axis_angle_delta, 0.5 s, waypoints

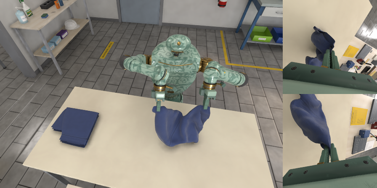R 616 -98 322, 41 1 -91, 90 13 41, 6. L 571 170 322, 40 2 -92, 91 12 40, 4. Base. Camera 1198 -98 1106, -65 -11 -75, -13 99 -3

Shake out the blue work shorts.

right position: 0.6 0.1 8.4; rotation: 0.13 -0.97 -0.21 14.1; gripper: 0.4
left position: 3.2 1.5 8.4; rotation: 0.14 -0.97 -0.19 14.0; gripper: 0.0
